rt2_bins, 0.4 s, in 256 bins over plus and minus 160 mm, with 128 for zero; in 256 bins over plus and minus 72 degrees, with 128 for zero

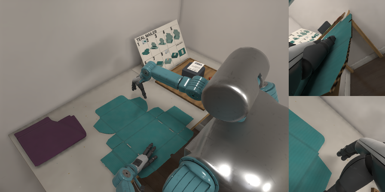R 681 -235 890, -15 3 -99, 97 -17 -15, 96, tips 15 -12 123, 21 106 124, 4 106 125. L 370 50 768, 9 -37 -92, -23 89 -39, 32, tips 55 -103 76, 26 -145 95, 3 -155 99. Base. Camera -54 513 1818, 50 -54 -67, -73 -68 0

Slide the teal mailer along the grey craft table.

0 128 128 128 128 128 128 0 128 128 128 128 128 128 128 128 128 125 129 128 128 128 128 210 128 128 127 129 130 130 129 129 129 128 128 128
